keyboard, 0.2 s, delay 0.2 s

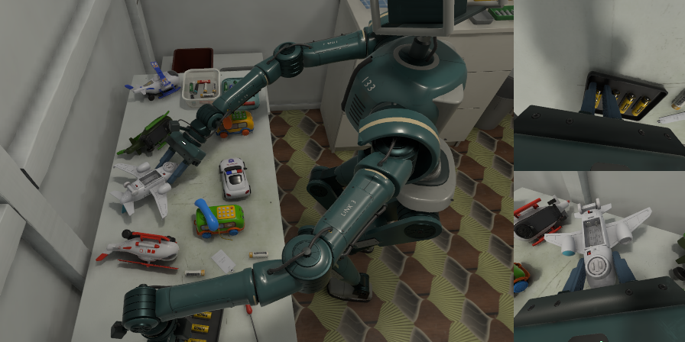R -263 820 633, -62 53 -57, -71 -8 70, 46. L -157 845 191, 20 98 -2, 11 0 99, 13. Base. Camera 1614, 0 79 62, 100 0 0

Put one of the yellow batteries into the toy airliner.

R> x9 L> r8 x5
